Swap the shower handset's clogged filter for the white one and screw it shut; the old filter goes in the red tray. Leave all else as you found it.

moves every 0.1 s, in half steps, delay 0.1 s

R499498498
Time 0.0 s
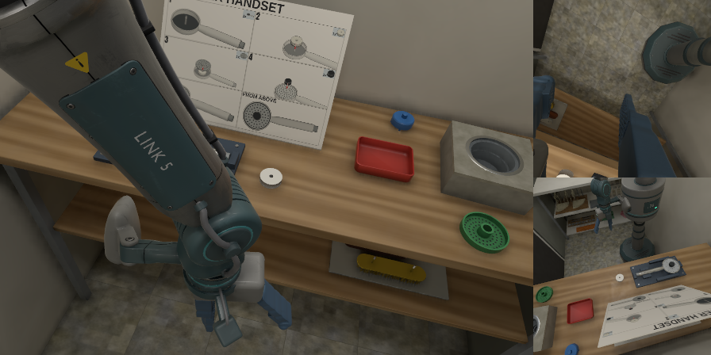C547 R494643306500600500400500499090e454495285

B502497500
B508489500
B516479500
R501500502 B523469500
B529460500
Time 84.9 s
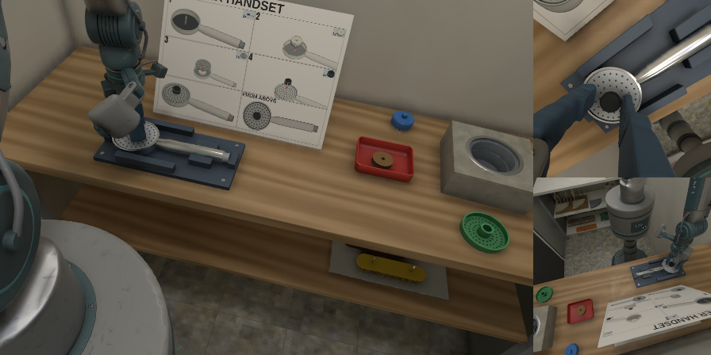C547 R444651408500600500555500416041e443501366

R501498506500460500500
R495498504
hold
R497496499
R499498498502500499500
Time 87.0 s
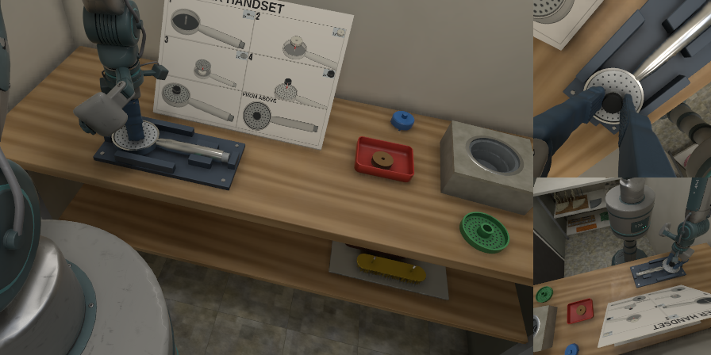C547 R442651409500600500521500402028e442502366

R486498504500618500500
R487498506500618500500
R488498508502620499500
R492498510502620499500
R494498511502618499500
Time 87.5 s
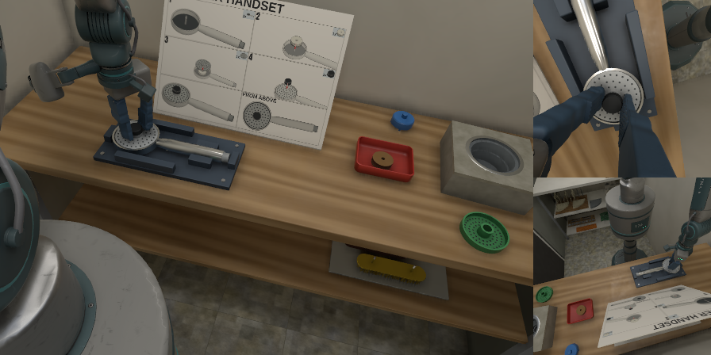C547 R438651410500600499421500438029e439502367

R499498512502618499500
R501498513502618499500
R506498513501620497500
R508498512501620497500
R510498508501618497500
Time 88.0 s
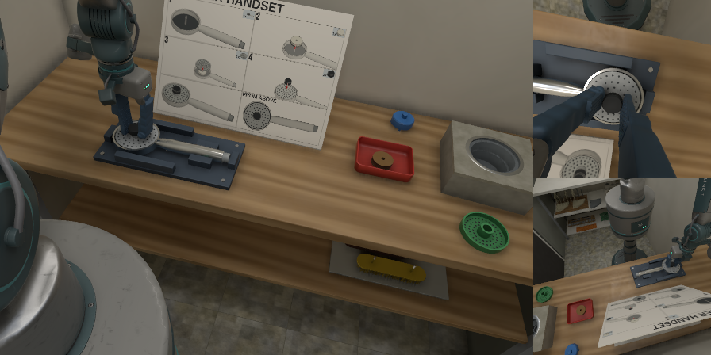C547 R438651414499600499410499543029e440503368

R513498505501618497500
R514498502500620496500
R515498500498618496500
R516498497499618498500
R515498493499620498500
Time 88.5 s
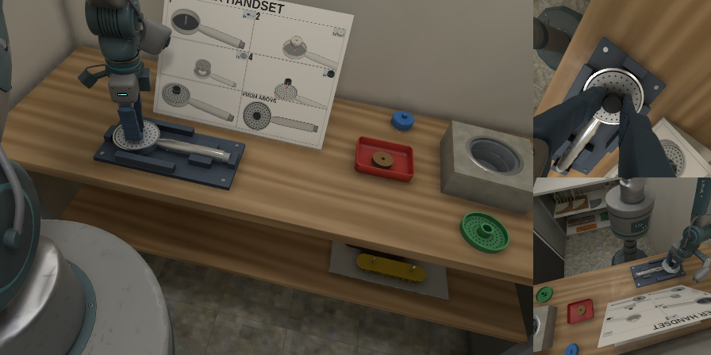C547 R441651416499600500499500600029e441504368

R511498491499608498500
R508498490497588499500
R505498491497558499500
R502498495499528498500
R499498498500508500500
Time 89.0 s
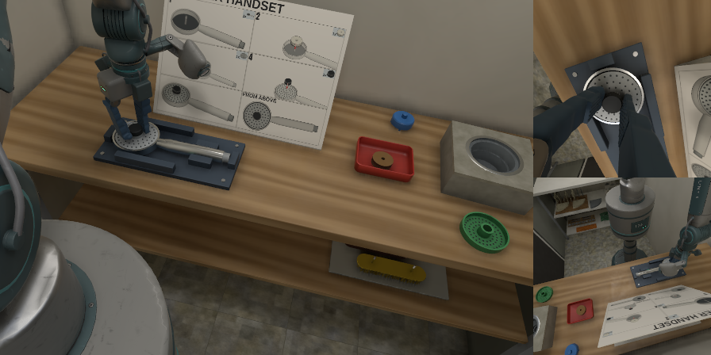C547 R444651414500600500575500566028e443504368

hold
hold
hold
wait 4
R499498498500510500500
R501498497500520500500
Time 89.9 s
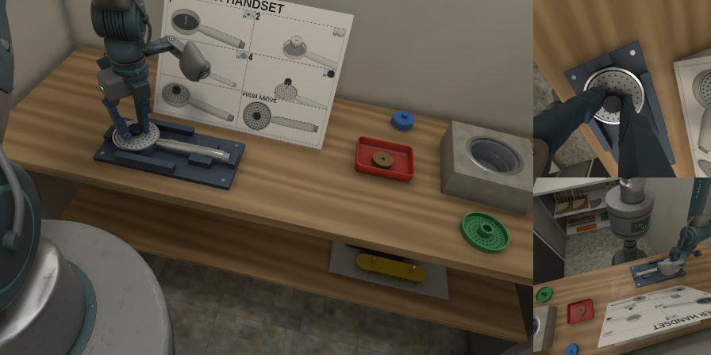C547 R444651415500600500577500563028e443504368

R500498496500524500500
R500498496500522500500
R500498496500514500500
hold
hold
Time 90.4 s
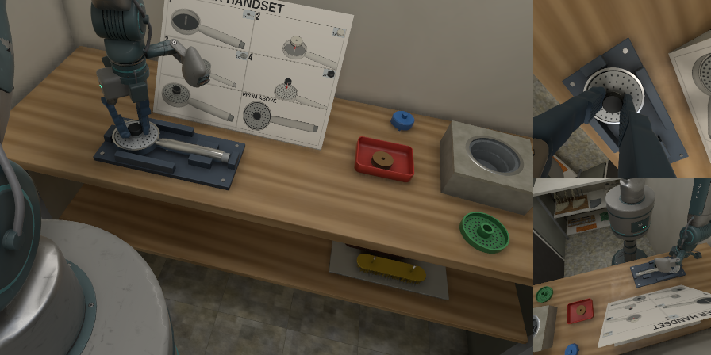C547 R444652414501600500586499551027e443504368

R501498497500502500523
hold
hold
hold
hold
